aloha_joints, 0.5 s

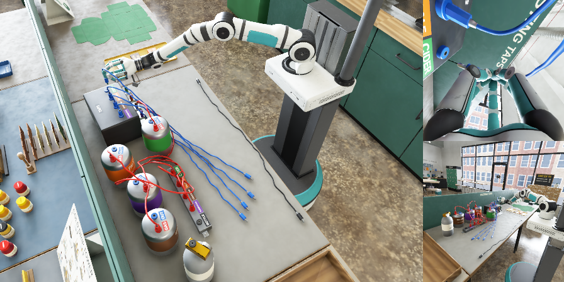R joints 37 73 54 -47 -46 62, 868 -440 257, 100 -9 -3, -1 -45 89, 7, tips 0 -11 145, 5 -2 142, 9 8 145, -8 10 145, -13 -4 145. Torso joints 747. Base. Camera 1008 910 1285, -30 -56 -78, -88 47 0
[0.644, 1.276, 0.945, -0.820, -0.808, 1.086, 0.05, 0.000, -0.011, 0.145, 0.005, -0.002, 0.142, 0.009, 0.008, 0.145, -0.008, 0.010, 0.145, -0.013, -0.004, 0.145, 0.747, 0.000, 0.000, 0.000]

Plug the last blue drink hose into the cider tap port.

[0.638, 1.369, 0.803, -0.838, -0.799, 1.152, 0.00, 0.000, -0.004, 0.141, 0.000, 0.000, 0.138, 0.000, 0.001, 0.138, 0.000, 0.001, 0.138, -0.002, -0.001, 0.139, 0.748, 0.000, 0.000, 0.000]
